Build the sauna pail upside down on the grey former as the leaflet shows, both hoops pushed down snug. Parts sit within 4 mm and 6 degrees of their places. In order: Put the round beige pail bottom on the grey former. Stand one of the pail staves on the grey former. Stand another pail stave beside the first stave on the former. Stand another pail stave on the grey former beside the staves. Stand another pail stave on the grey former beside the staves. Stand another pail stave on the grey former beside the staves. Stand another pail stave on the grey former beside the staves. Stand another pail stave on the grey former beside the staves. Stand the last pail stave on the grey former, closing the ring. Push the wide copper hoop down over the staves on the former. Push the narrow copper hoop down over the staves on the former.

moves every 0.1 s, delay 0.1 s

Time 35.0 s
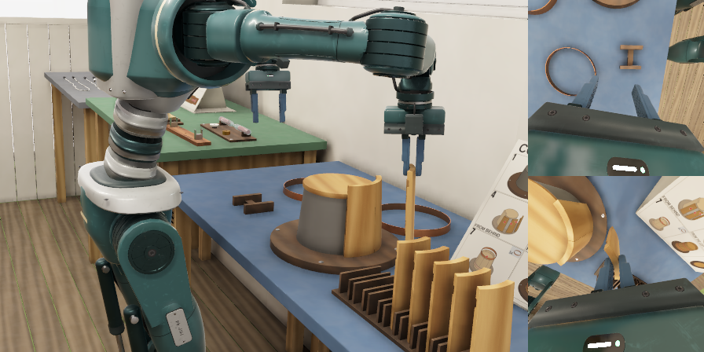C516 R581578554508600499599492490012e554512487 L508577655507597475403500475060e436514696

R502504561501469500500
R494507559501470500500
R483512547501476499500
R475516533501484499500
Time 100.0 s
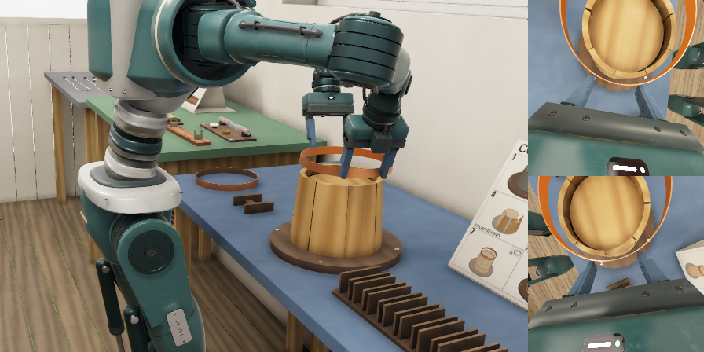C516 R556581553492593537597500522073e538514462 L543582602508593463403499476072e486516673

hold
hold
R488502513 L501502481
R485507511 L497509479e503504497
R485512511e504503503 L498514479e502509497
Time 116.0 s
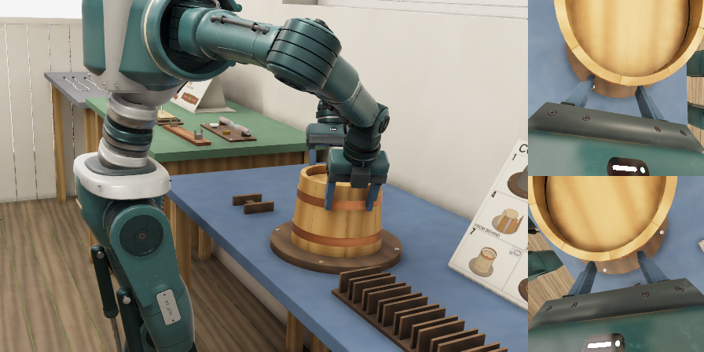C516 R550598553496592540600501510071e517517472 L545599600504592461400500491072e490530672

R499477483502499500512 L497477514497499499509
R502466481 L498466520
R503460482501500500517e474500487 L498460520499499500510
R503458482e475504488 L498457519e492474516
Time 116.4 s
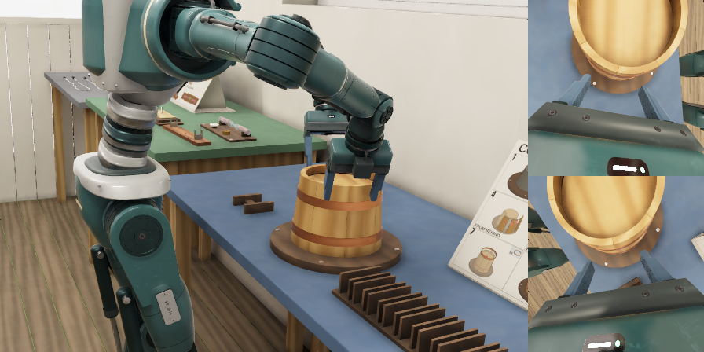C516 R550587546496591542599500511089e506515466 L544588605505591458400501490089e487523680

R502458482500500500506 L498458518500500501506
R501464486500499500500 L499463515
R500474489 L498473511
R501486494 L499485507
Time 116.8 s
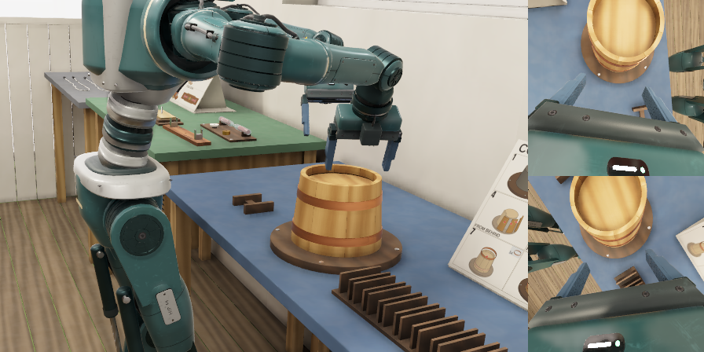C516 R551571540496591542599500511100e499517463 L543571612505591458401500490100e484515685

R501494497 L500494503
hold
hold
hold
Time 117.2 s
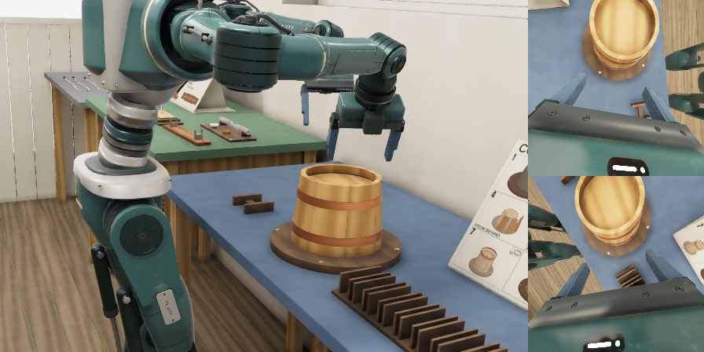C516 R551569538495591542599500511100e499517463 L543569614504591458401500490100e484514685

hold
hold
hold
hold
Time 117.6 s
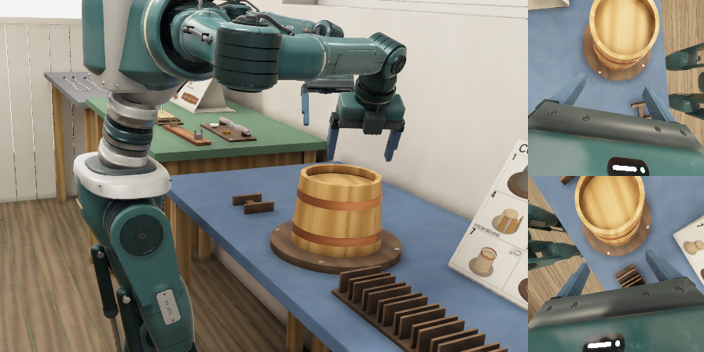C516 R551569538495591542599500511100e499517463 L543569614504591458401500490100e484514685

hold
hold
hold
hold
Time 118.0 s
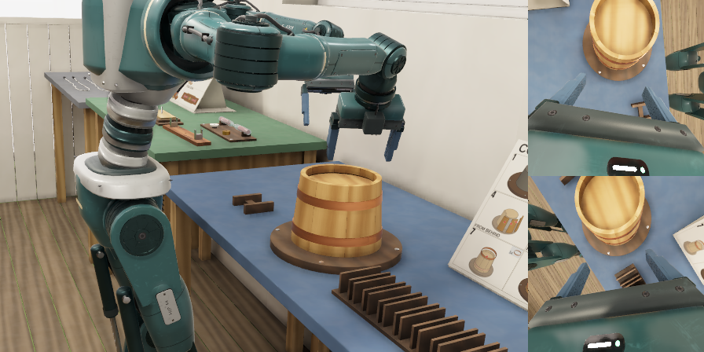C516 R551569538495591542599500511100e499517463 L543569613504591458401500490100e484514685

done
